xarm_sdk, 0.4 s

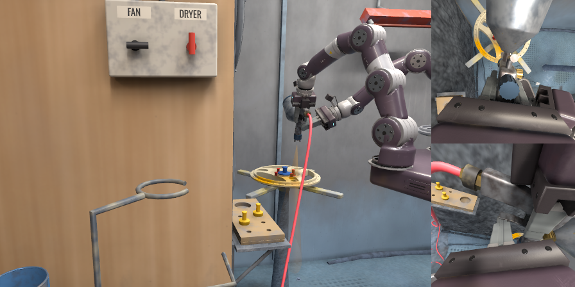R 436 163 278, 51 76 -41, 81 -26 53, 0. L 479 141 305, 32 -22 -92, -56 -83 0, 27. Base. Camera -544 1225 473, 83 -52 -19, -53 -85 0
right.set_servo_cartesian([435.7, 162.8, 278.4, 127.8, -48.3, 116.2])
right.set_gripper_position(0)
left.set_servo_cartesian([478.8, 140.5, 304.9, 179.9, -22.8, -34.1])
left.set_gripper_position(247)
base.move(0.0, 0.0, 0.0)

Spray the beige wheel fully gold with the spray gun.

right.set_servo_cartesian([421.7, 143.8, 283.2, 129.5, -47.2, 114.4])
right.set_gripper_position(3)
left.set_servo_cartesian([465.6, 115.4, 305.0, 177.7, -24.0, -33.6])
left.set_gripper_position(0)
base.move(0.0, -0.2, 0.0)
